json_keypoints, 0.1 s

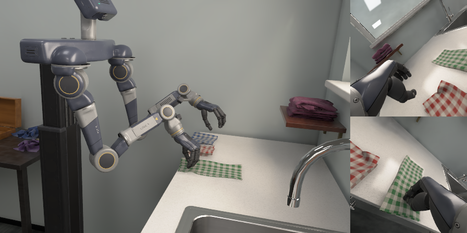R 473 28 925, 0 0 -100, 100 -6 0, 0, tips 13 49 121, 22 49 125, 2 48 124, -13 47 122, -27 49 109. L 540 258 1032, 40 -15 -91, -85 31 -42, 38, tips 15 -20 124, 21 -73 125, 4 -73 125, -13 -74 121, -28 -76 109. Base. Camera 688 -1157 1442, -23 94 -25, 97 25 5
{"right": {"points": [473.0, 27.3, 1044.8, 463.4, 28.3, 924.7, 483.4, 27.1, 924.8], "thumb": [13.0, 49.2, 120.9], "index": [21.7, 48.6, 124.8], "middle": [2.2, 47.7, 124.5], "ring": [-12.8, 47.3, 121.9], "little": [-27.3, 48.9, 109.3]}, "left": {"points": [492.1, 275.5, 1140.5, 515.2, 266.7, 1019.5, 564.6, 248.8, 1044.1], "thumb": [15.1, -20.2, 124.4], "index": [21.0, -73.0, 125.0], "middle": [4.2, -73.4, 125.4], "ring": [-12.7, -74.2, 121.5], "little": [-27.6, -75.8, 109.5]}, "base": [0.0, 0.0, 0.000]}

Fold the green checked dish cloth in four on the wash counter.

{"right": {"points": [470.8, 42.0, 1042.2, 460.2, 43.8, 922.2, 480.0, 41.3, 922.1], "thumb": [20.1, 77.4, 102.8], "index": [18.3, 29.3, 114.3], "middle": [5.3, 38.5, 118.7], "ring": [-12.8, 47.2, 121.9], "little": [-27.2, 48.9, 109.3]}, "left": {"points": [492.2, 275.5, 1140.4, 515.1, 266.8, 1019.4, 564.8, 248.8, 1044.1], "thumb": [15.4, -20.4, 124.4], "index": [21.0, -73.1, 125.0], "middle": [4.2, -73.5, 125.3], "ring": [-12.6, -74.3, 121.5], "little": [-27.6, -76.0, 109.5]}, "base": [0.1, 0.0, 0.000]}
